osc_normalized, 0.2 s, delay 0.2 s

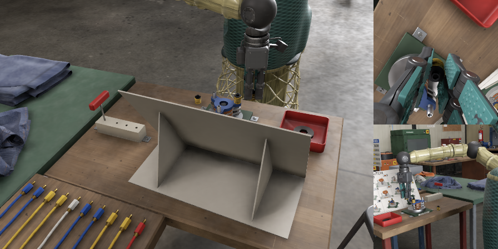R 737 130 134, 0 0 -100, 94 33 0, 18. Camera 1534 289 658, -71 -34 -62, -38 92 -7

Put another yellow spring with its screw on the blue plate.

[0.058, -0.101, 0.016, 0.000, 0.007, 0.586, 1.00]
